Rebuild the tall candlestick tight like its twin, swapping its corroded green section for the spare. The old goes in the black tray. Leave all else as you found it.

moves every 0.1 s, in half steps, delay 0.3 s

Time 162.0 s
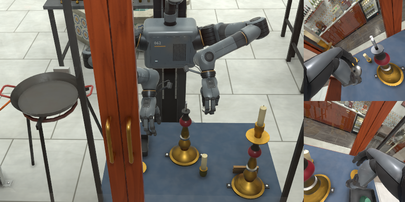C538 R496779557522597491464500407060t517508624i527585625m506585625r487540567e423736640 L552758568500600500480500598036t516483624i525431625m506430625r486457557e620708652

R450582465506500516500 L467442491500490500500
R453580468506500514500 L462454489500494500500
R457574469504502514500 L462466489500496500500
R467556476503502511500 L465478490
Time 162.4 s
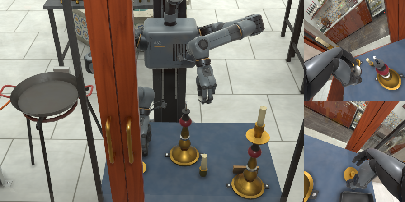C538 R485798549510599496464500407060t517508624i527585625m506585625r487540567e425741638 L547743567500600500471500596036t516483624i525431625m506430625r486457557e613702649

R479536486502500507500 L473488492498498499500
R490516493 L487494496
R496504499 L496496501
hold
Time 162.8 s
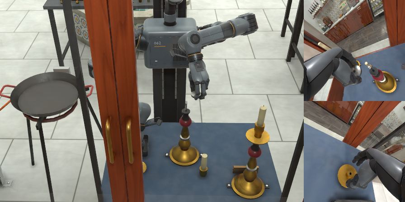C538 R476812543501600500464500407060t517508624i527585625m506585625r487540567e429747636 L539737564500600500468500595036t516483624i525431625m506430625r486457557e605699645

hold
hold
R500518500t500503500i500498500m500497500 L487500494
R498534499t500509500i499493500m500492500 L474500490
